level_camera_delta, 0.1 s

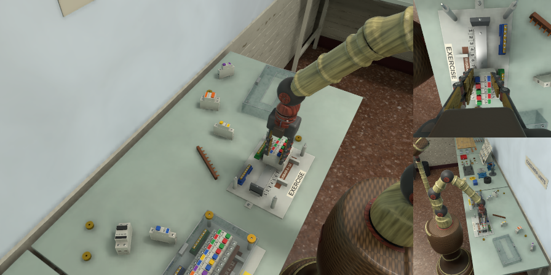R 241 894 738, -1 100 1, -85 -1 53, 43. Base. Camera 975, 0 74 67, 100 0 0

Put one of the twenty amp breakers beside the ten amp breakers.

R501513499500500500490 B500500500
